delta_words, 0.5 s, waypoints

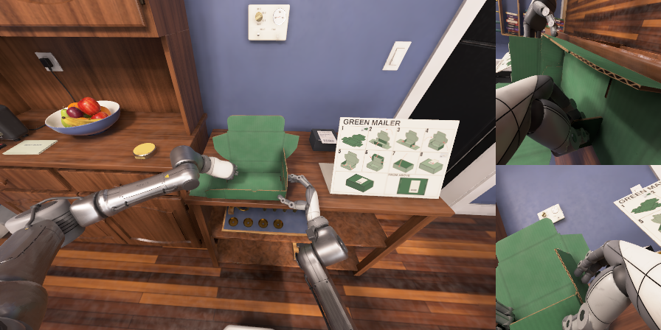R 139 491 424, -72 20 67, 49 -53 69, 63, tips 12 12 134, 25 92 135, 6 89 135, -12 89 132. L -83 528 534, 10 73 67, -98 -5 20, 0, tips 17 -40 133, 24 -53 135, 7 -54 134, -11 -51 130. Base. Camera 1365, 0 67 75, 100 0 0

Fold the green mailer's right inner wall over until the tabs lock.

R left 13 up 5 away 8 ccw 7 tipright 17 close 13t500500500i500496501m500500499r500500500 L right 1 down 1 tipaway 0t494465482i493527484m500502499r500503498 B500500500
